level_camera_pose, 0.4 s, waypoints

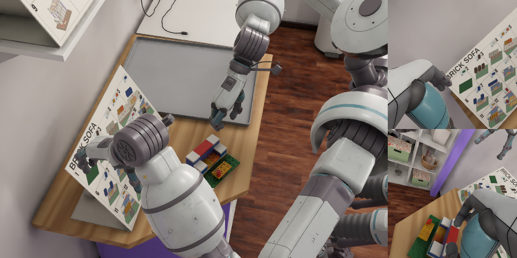R 104 1011 923, 0 100 -3, -69 -2 -73, 20, tips 24 30 133, 25 87 135, 9 54 93. L -189 880 631, 0 100 0, 87 0 -49, 119, tips 21 14 152, 30 -130 154, 6 -130 154. Base. Camera 1183, 0 75 66, 100 -1 0
R526753481500600497431498427020t500500500i500500500m500500500 L453720408500600500587500451119t500500500i500500500m500500500 B500500500

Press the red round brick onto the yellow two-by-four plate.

R529750490501600499431500427020t501499500i500501500 B500500501
